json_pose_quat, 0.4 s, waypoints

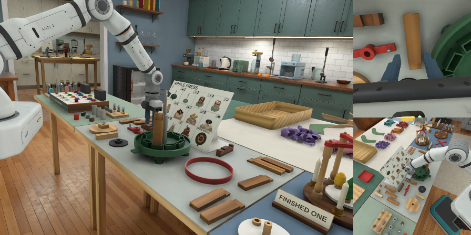R 611 285 83, -1 2 -100, 42 -91 -2, 43. Base. Camera 396 -820 428, 29 92 -26, 96 -28 7
{"arm": {"position": [0.611, 0.285, 0.083], "rotation": [0.011, -0.977, -0.213, 0.005], "gripper": 0.043}, "base": [0.000, 0.000, 0.000]}

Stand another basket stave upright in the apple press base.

{"arm": {"position": [0.617, 0.286, 0.022], "rotation": [0.000, -0.978, -0.209, -0.004]}}
